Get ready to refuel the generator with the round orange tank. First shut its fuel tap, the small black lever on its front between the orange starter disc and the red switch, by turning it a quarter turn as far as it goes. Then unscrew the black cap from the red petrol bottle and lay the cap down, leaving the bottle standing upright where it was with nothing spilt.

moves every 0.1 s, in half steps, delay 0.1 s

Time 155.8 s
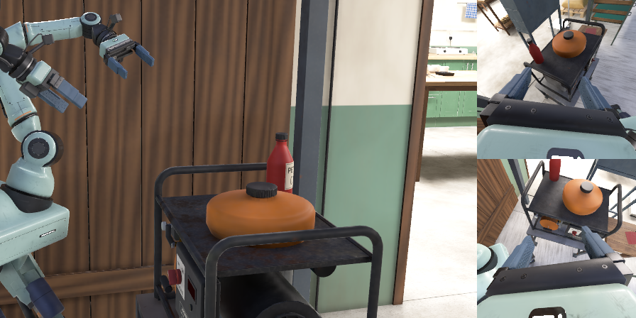C514 R405562626568565535562475426094e292538601 L429548728572551452433531433094e321538725

hold
R500494500e499490511 L500494500
R501480498e496472527 L500480500e505478489
R503460499e497450540 L503460499e509460480
R503440497e499436546 L504442500e514446474
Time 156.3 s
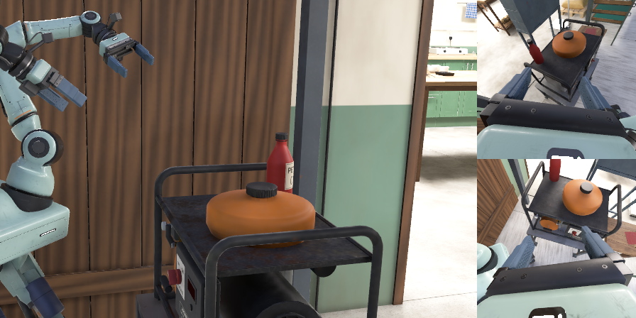C514 R405559626568564535562475426094e292535604 L429545728572551452433531433094e322535724

R505432498e502430543 L505434498e516440474
R503434499498500499500e501432536 L503436499498500499500e514442478
R502440501e500436533 L501440498e513444477
R500448500e500440533 L500448500e513448475
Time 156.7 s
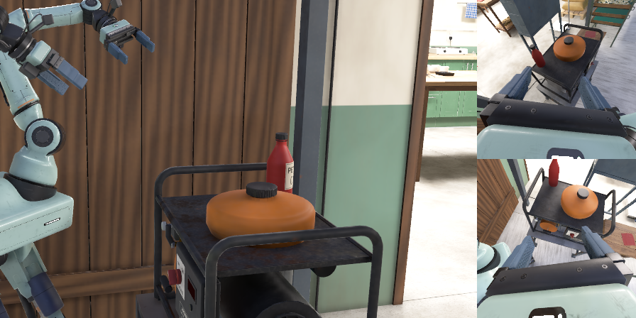C514 R406549626568564535562475426094e292526609 L430536727572550452433531433094e324528721

R499460502502500501500e500446533 L498460499502500501500e512452473
R497480501e498462532 L497478501e511466476
Re498478523 Le507480484
hold
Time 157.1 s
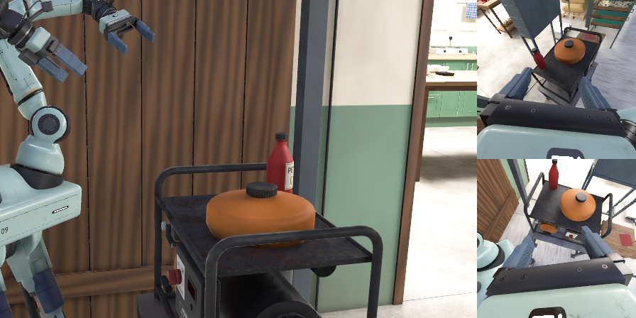C514 R406543626568564535562475425094e292517615 L430530727572551453433532433094e326520717

R494500504
hold
hold
hold
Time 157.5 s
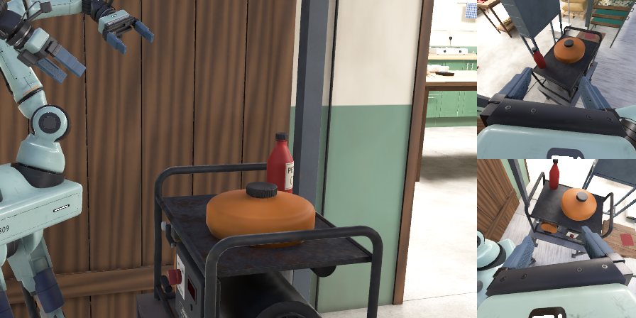C514 R405543626568564535562475426094e292516616 L429530728572551453433532433094e326519716

R519518498503500497500 L503500499
R537538497507500494494
R562568495513500491500
R582586494517502488496
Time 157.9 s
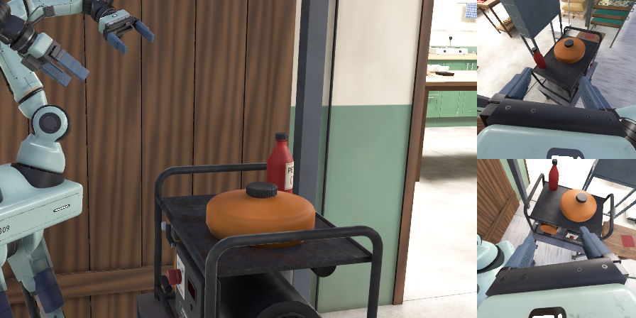C514 R408547626569562537562476425088e293516615 L429530728572551453433532433094e326519716

R594600492519502487500
R596604491519502487496
R591602493519504487500
R585598493517504488496
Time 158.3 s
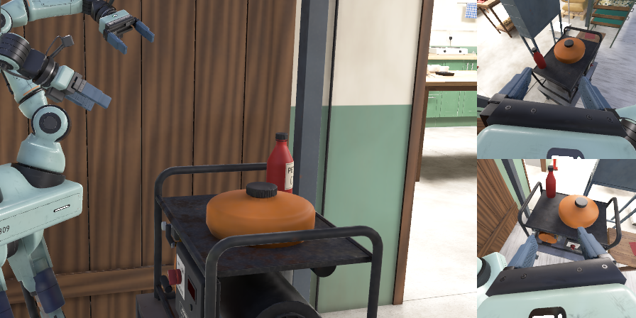C514 R423562625573553543560480423080e305514605 L429530727572551453433532433094e326519716

R577598495517504488500
R570598497515504487500
R566600499517504488495
R563606502517504486500
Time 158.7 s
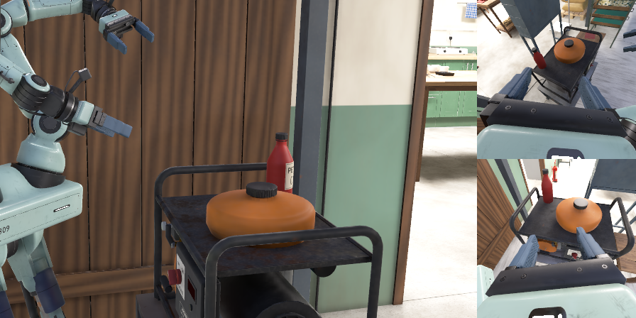C514 R435578625577544547558484420071e324512598 L429530727572551453433532433094e326519716

R560616503518504484496
R553626509519504482500e683548500
R543632513520506481495
R530634520522504481500
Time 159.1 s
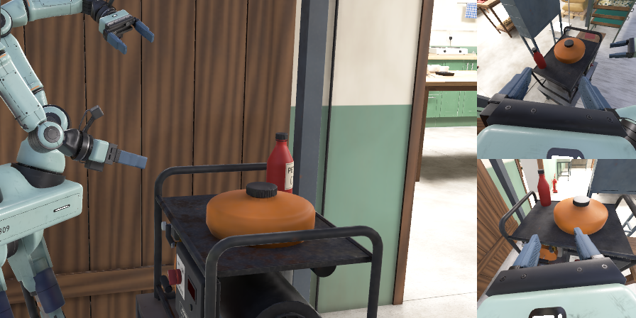C514 R444597626580532550556488418062e350516597 L429530727572551453433532433094e326519716

R520636524521504483496
R508636530521504483500
R502636534521504483496
R497636536520502485500
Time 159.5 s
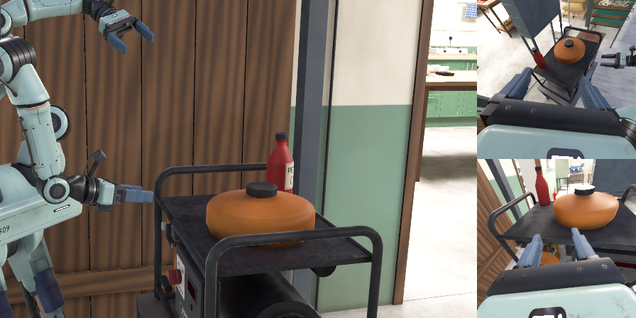C514 R448622631584516551553493415054e384539595 L429530727572551453433532433094e326519716

R498632539520502485497e604674495
R508622541519502487500e582668504
R520608547517502488500
R541578550512502492500
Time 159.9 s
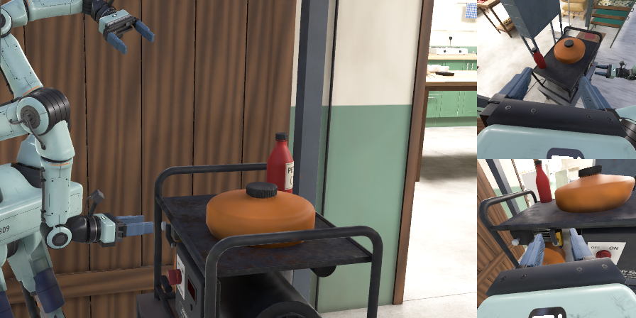C514 R448640636586505552552498414051e396560594 L429530727572551453433532433094e326519716

R555552549507500494500
R561526545503500497500
R558514537
R546506530
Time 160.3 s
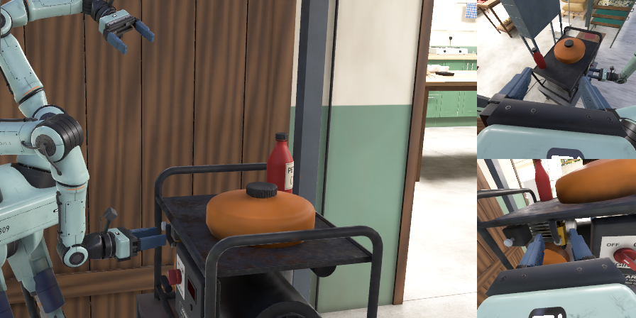C514 R458649644586500551551500414051e403576599 L429530727572551453433532433094e326519716

R532502521
R519500511
hold
R504500502
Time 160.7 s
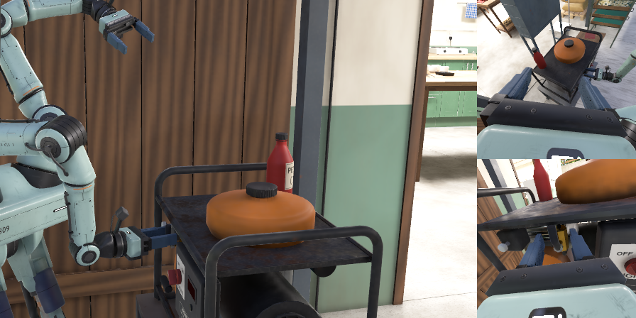C514 R462649647586500551551500414051e404576600 L429530728572551453433532433094e326519716

hold
hold
R503502503500500500479
R504502506500500500460
R504502506500500500460
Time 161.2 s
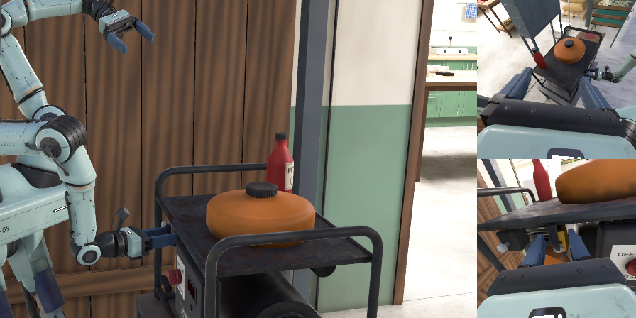C514 R463649647586500551551500414030e404576601 L429530728572551453433532433094e326519716

R505500502500502500484
hold
R504500500502502501500
R505500498509500504500
R506500496519500506500e500510496
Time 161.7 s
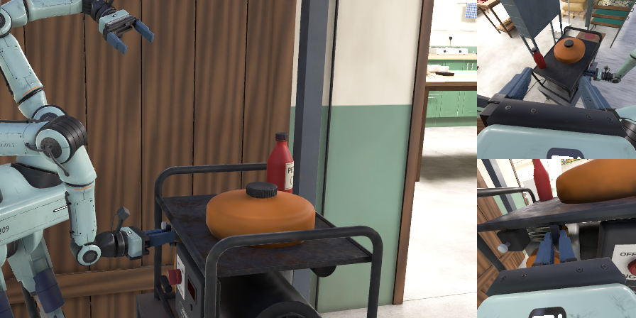C514 R463649648586500551551501414015e404577601 L429530727572551453433532433094e326519716

R508500493533500510500
R509502491540500514500
R509502489546500514500
R509504489550500516500
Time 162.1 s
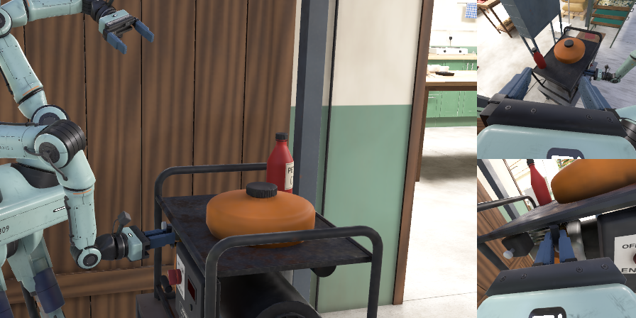C514 R463649647586496551551518416015e404579599 L429530727572551453433532433094e326519716

R509504489550502516500
R509506489550502516500
R509506489550502516500
R509506489550502516500
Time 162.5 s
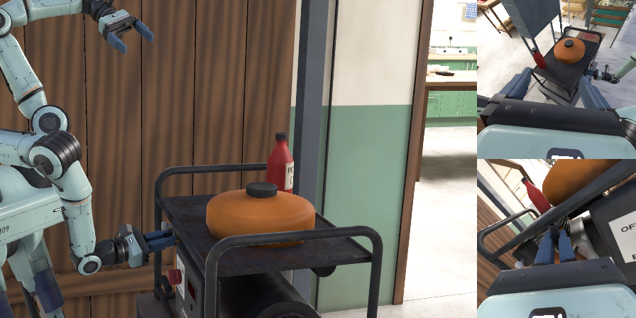C514 R463650645587490549548544424015e402584594 L429530727572551453433532433094e326519716

R509508489552502517500
R509508489552502517500e493538486
R509510489552502517500
R509510491550502516500
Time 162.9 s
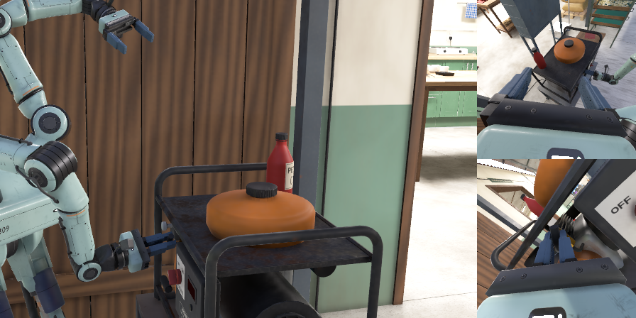C514 R464651643588485546543568440015e401590591 L429530727572551453433532433094e326519716

R509510491550502516500
R509512491550502516500
R509512491550502516500
R508514493550502516500
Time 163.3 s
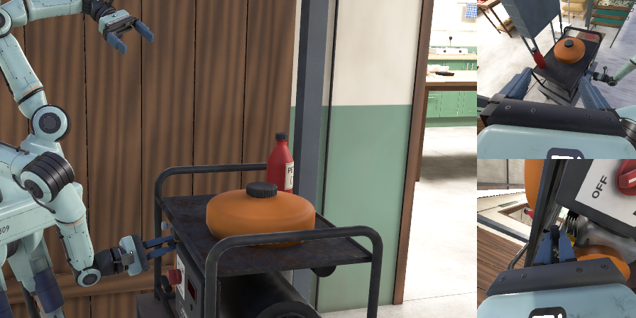C514 R464652642589481541536585461015e399595588 L429530728572551453433532433094e326519716

R508514493550502516500
R508514493550502516500
R507514494550502516500e491536496
R507516494550502516500e490534498
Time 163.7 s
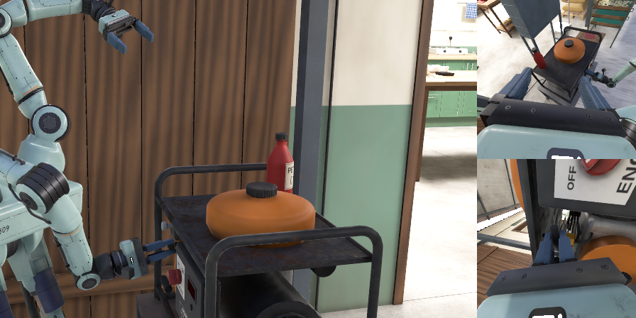C514 R465654641591479535528595486015e397601586 L429530728572551453433532433094e326519716

R506514496544502514500
R506512496536502512500
R506510496523502508500
hold
